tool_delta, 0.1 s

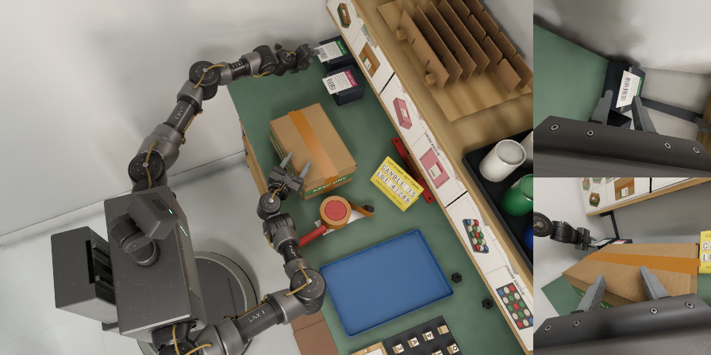R 75 1389 673, 49 16 86, 87 0 -50, 60. L 146 1435 1150, 62 55 57, 54 -82 20, 34. Base. Camera 1535, -2 91 40, 100 3 0

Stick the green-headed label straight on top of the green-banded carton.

R491501502500497500500 L492499525500501499500 B500500500
